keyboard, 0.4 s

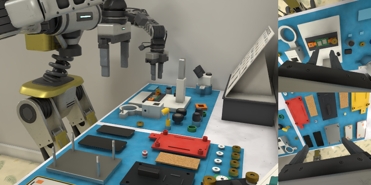R -63 174 796, 0 100 0, -36 0 -93, 110. L 86 340 1354, 1 100 0, 71 0 70, 35. Base. Camera 1211, 0 30 96, 100 -1 0

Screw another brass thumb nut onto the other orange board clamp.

L> a26 r54 s94 q19
